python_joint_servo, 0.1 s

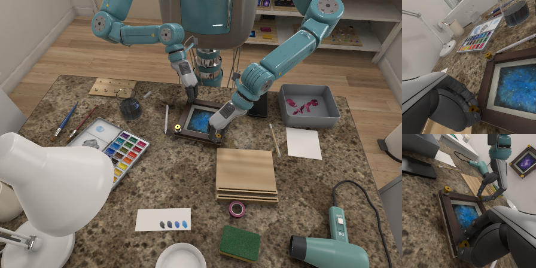R joints 48 27 -68 117 22 -76 45, 432 -23 46, 0 0 -100, 86 52 0, 8, tips 15 34 124, 24 56 126, 6 57 125. L joints 81 29 -91 73 80 -40 -4, 601 99 47, -1 0 -100, -66 75 1, 7, tips 16 -36 124, 25 -59 125, 6 -57 126. Torso joints 268. Base. Camera 1071 98 672, -60 -8 -80, -12 99 0
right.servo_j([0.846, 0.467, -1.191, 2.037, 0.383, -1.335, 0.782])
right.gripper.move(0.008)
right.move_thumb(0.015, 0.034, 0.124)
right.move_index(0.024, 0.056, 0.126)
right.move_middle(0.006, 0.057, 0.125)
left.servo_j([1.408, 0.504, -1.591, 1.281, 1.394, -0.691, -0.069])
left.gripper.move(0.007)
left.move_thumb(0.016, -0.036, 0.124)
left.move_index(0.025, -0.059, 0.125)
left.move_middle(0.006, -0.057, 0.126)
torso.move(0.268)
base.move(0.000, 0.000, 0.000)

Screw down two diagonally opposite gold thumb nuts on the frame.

right.servo_j([0.784, 0.362, -1.175, 2.035, 0.177, -1.563, 1.024])
right.gripper.move(0.000)
right.move_thumb(0.017, 0.047, 0.120)
right.move_index(0.022, 0.048, 0.123)
right.move_middle(0.006, 0.051, 0.122)
left.servo_j([1.372, 0.441, -1.485, 1.087, 1.715, -0.830, -0.688])
left.gripper.move(0.000)
left.move_thumb(0.016, -0.053, 0.118)
left.move_index(0.023, -0.051, 0.122)
left.move_middle(0.006, -0.048, 0.122)
